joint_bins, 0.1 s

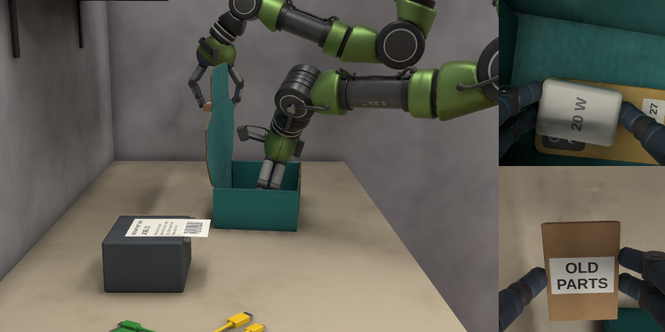R joints 6 11 100 2 -70 164, 597 -290 184, 1 -14 -99, -99 -12 0, 53, tips 0 -35 145, 12 36 147, -12 35 147. L joints -24 -5 92 33 -57 100, 468 10 35, 30 2 -95, 5 -100 0, 57, tips 0 35 145, 12 -38 146, -12 -40 146. Torso joints 738. Base. Camera 381 1118 363, 10 -97 -23, -100 -10 0

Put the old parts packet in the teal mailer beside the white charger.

128 128 128 128 128 128 79 128 128 128 128 128 128 128 128 128 128 128 128 128 128 128 87 128 133 129 128 123 129 128 123 128 128 128 128 128
